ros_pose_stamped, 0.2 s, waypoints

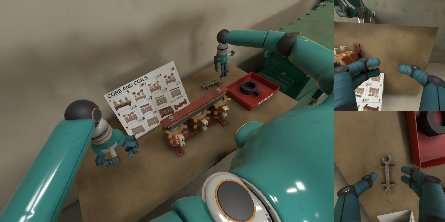R 619 -327 99, -1 -2 -100, -97 22 1, 51, tips 0 -35 145, 12 34 146, -12 33 146. L 343 390 283, -2 1 -100, 1 100 1, 34, tips 0 26 129, 12 -25 131, -12 -25 130. Base. Camera 54 299 755, 60 -22 -77, -51 -84 -16
right_pose: {position: {x: 0.6191, y: -0.3267, z: 0.0993}, orientation: {x: 0.623, y: -0.782, z: 0.003, w: 0.010}}
right_gripper: {position: 0.0514}
right_thumb: {thumb_x: 0.0000, thumb_y: -0.0351, thumb_z: 0.1451}
right_index: {index_x: 0.0115, index_y: 0.0335, index_z: 0.1463}
right_middle: {middle_x: -0.0115, middle_y: 0.0333, middle_z: 0.1462}
left_pose: {position: {x: 0.3429, y: 0.3901, z: 0.2826}, orientation: {x: -0.003, y: -1.000, z: -0.007, w: 0.009}}
left_gripper: {position: 0.0344}
left_thumb: {thumb_x: 0.0000, thumb_y: 0.0264, thumb_z: 0.1293}
left_index: {index_x: 0.0115, index_y: -0.0251, index_z: 0.1311}
left_middle: {middle_x: -0.0115, middle_y: -0.0252, middle_z: 0.1303}
base: {forward: 0.0000, left: 0.0000, turn_left: 0.000}

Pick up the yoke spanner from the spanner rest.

right_pose: {position: {x: 0.6204, y: -0.3263, z: 0.0895}, orientation: {x: 0.622, y: -0.783, z: 0.002, w: 0.005}}
right_gripper: {position: 0.0520}
right_thumb: {thumb_x: 0.0000, thumb_y: -0.0354, thumb_z: 0.1452}
right_index: {index_x: 0.0115, index_y: 0.0337, index_z: 0.1463}
right_middle: {middle_x: -0.0115, middle_y: 0.0336, middle_z: 0.1462}
left_pose: {position: {x: 0.3427, y: 0.3901, z: 0.2829}, orientation: {x: -0.003, y: -1.000, z: -0.007, w: 0.008}}
left_thumb: {thumb_x: 0.0000, thumb_y: 0.0268, thumb_z: 0.1298}
left_index: {index_x: 0.0115, index_y: -0.0259, index_z: 0.1310}
left_middle: {middle_x: -0.0115, middle_y: -0.0253, middle_z: 0.1303}
base: {forward: -0.0003, left: 0.0001, turn_left: 0.000}
